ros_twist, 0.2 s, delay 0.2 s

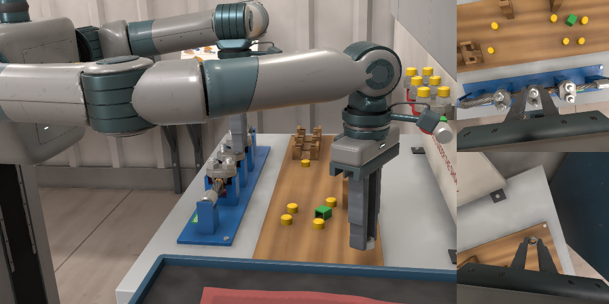R 808 -270 52, 0 0 -100, -43 -90 0, 23. L 541 28 96, 0 0 -100, 6 -100 0, 32. Camera 818 -1006 447, -27 91 -33, 96 26 -6

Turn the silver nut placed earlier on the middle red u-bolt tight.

right_twist: {linear: {x: 0.000, y: 0.000, z: 0.000}, angular: {x: 0.00, y: 0.00, z: 0.00}}
right_gripper: {position: 0.001}
left_twist: {linear: {x: -0.010, y: 0.008, z: 0.000}, angular: {x: 0.01, y: 0.00, z: 1.93}}
left_gripper: {position: 0.032}
